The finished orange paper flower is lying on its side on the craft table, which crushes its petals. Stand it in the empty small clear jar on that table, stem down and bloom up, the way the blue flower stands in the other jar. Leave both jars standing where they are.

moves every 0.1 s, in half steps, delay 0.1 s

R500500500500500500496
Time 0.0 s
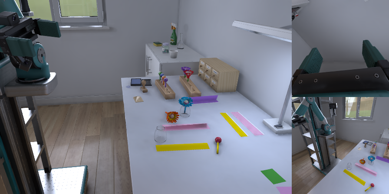C525 R443523377598507479522476595094e377475431

R509508509496496503500
R521520525493490508494
R536538543489484512500
R546550557484478516493
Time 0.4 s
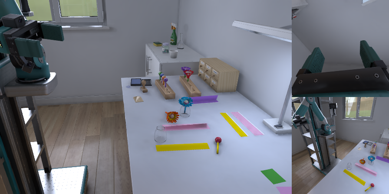C525 R447527381598511485517481597084e379476431

R556558568480474519500
R561562572478470520492
R563564576476468519500
R563564576476468519493
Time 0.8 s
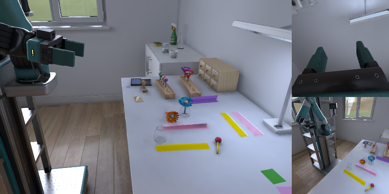C525 R457538393598521500501495600069e384476430

R564564579475466516500
R562564575475466516493
R562562575475466516500
R562562575474464513493
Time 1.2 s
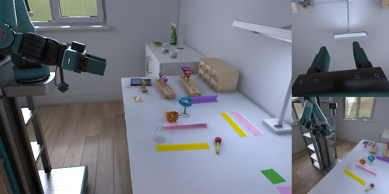C525 R471551409592534517477511597055e393478428

R562562575474464513500
R562564575473464512492
R562562575474462511500
R559562571475462509494
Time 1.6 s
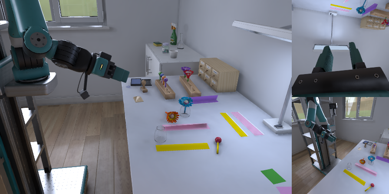C525 R485566426581548535449527582040e410483428

R558562573475460509500
R562566575473460508500
R559564571474460506500
R556564572474458506500
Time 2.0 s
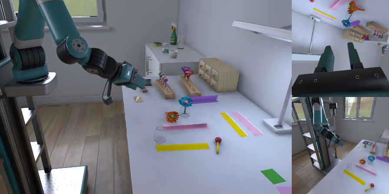C525 R498579441566560545427537558034e425490431

R556564572474456506500
R558566573475456504500
R557566570474456502500
R555568569474454502500
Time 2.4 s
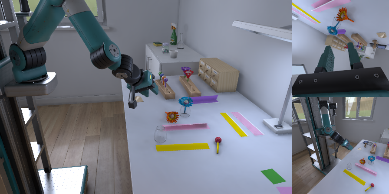C525 R508591454550569551414541529034e436497436

R552566567474454502500
R550570566474452502500
R545566564477452501500
R540566556478454499500
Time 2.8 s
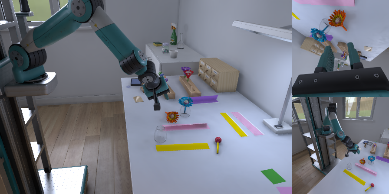C525 R520607469529581551410541487034e453513446

R531558547482462499500
R522546535488474500500
R513530523494484499500
R504514509
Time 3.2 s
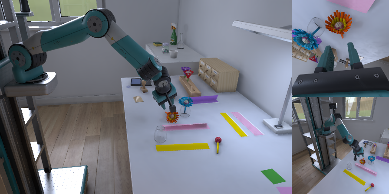C525 R525617477519585549415539464034e459524452

hold
hold
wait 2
R500518512499502502497
R503538524497504501500
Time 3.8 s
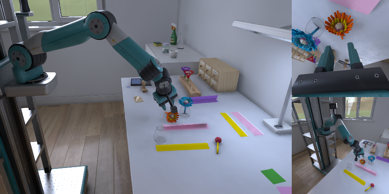C525 R525617477519585549416540464033e460524453

R508558536500504500497
R510560535500502500500
R510552528500500500497
R507530520
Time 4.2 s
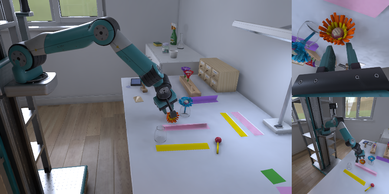C525 R526627483520586548415539465028e463531456

R504518509500500500497
R502510505
R501504503
hold
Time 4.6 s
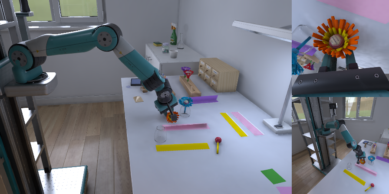C525 R527632486519586548415539465022e464536458

hold
R500500500500500500497
hold
R500500500500500500497
